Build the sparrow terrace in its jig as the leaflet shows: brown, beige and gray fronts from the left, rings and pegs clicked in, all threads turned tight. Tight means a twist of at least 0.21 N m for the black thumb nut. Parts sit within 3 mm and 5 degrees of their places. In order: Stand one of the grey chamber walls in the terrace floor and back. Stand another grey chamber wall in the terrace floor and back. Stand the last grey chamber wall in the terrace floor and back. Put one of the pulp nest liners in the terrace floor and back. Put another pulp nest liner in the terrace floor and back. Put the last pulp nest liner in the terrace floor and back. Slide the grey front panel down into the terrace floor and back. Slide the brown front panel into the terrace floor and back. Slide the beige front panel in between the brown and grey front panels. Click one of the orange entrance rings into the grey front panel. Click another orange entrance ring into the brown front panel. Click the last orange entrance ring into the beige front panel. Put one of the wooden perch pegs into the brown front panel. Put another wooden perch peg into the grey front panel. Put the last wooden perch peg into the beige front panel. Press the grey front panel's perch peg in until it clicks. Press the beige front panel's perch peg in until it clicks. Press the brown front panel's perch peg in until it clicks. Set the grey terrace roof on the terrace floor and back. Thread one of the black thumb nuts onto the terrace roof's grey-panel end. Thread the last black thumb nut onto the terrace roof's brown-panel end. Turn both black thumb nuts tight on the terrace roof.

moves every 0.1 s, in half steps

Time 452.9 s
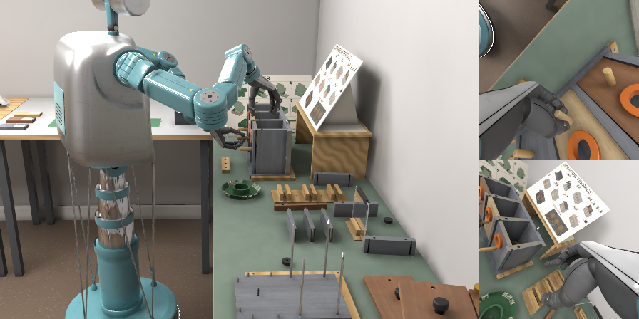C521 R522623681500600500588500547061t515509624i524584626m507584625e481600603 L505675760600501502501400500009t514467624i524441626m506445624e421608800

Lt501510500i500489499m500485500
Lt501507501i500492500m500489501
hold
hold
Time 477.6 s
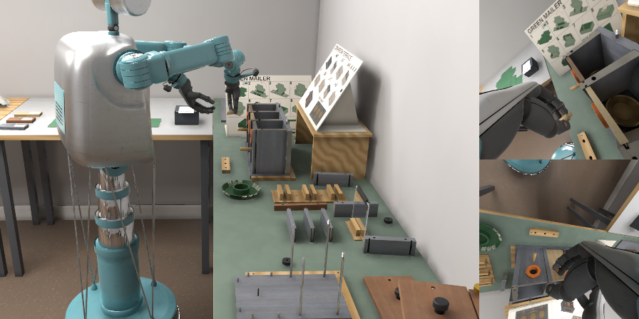C521 R474634734595523477494583556028t515525624i524568626m507568625e483574692 L497646763508597477525476406009t515467625i524443625m506443625e436591784

R499538544462458484500e491574523
R501536547463458483500e486568520
R503534545463458483500e486562514
R501534544462458484500e487556510
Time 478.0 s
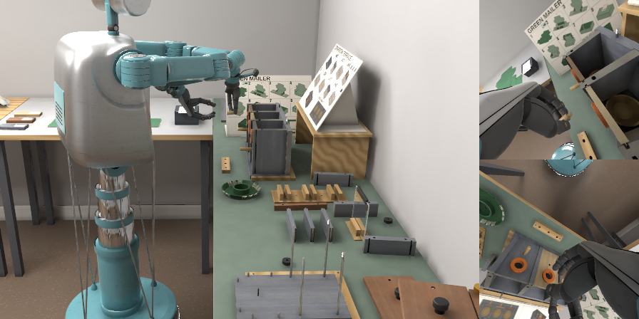C521 R475641744600508502492595529028t515525624i524568626m507568625e481589696 L497646763508597477525476406009t515467625i524443625m506443625e436591784

R503534542462458484500e487552507
R503532542465460484500e486544506
R503526534472468489500e489534503
R501518524480476491500e494524500
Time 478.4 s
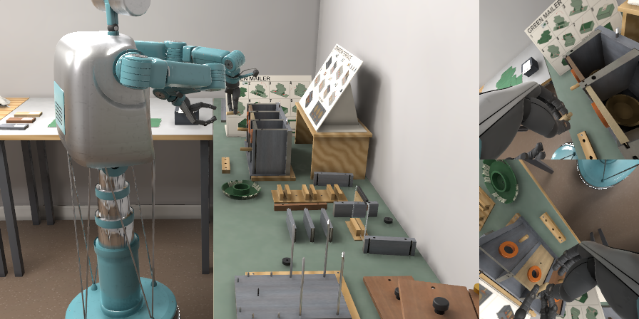C521 R476647753596502526497600505028t515525624i524568626m507568625e478598698 L497646763508597477525476406009t515467625i524443625m506443625e436591784

R501510513489486494500e499514499
hold
hold
hold
R521498510499500504500e510506487
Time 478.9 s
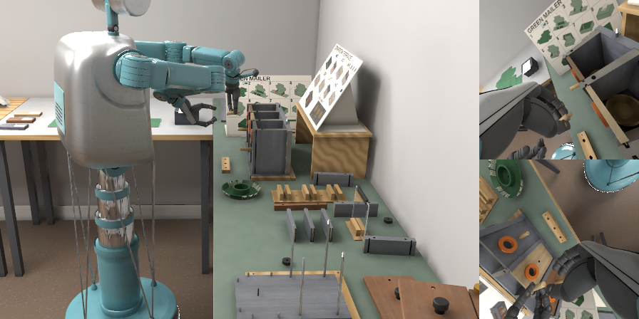C521 R475647755595501530499600501028t515525624i524568626m507568625e478600698 L497646763508597477525476406009t515467625i524443625m506443625e436591784

R542498517499502507500e516514476
R552500518497502508500e516518473
R548500517499500507500e513518476
R538500513e509518483
